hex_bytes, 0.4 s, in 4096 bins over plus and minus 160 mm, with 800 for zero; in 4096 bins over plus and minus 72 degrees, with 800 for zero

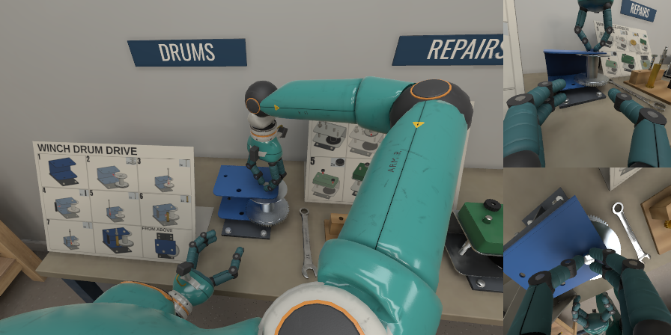R 8 506 520, 0 100 -1, 79 -1 -61, 6, tips 0 -13 145, 12 11 146, -12 11 146. L -97 572 379, 53 0 85, 85 1 -53, 62, tips 0 40 146, 12 -39 147, -12 -39 147. Base. Camera 648, -4 66 75, 100 6 0

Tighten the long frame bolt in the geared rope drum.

8047FE7FD8057FECE6FFF800800800800800800800800800800800800800800800803800800800800800800800800800800800800
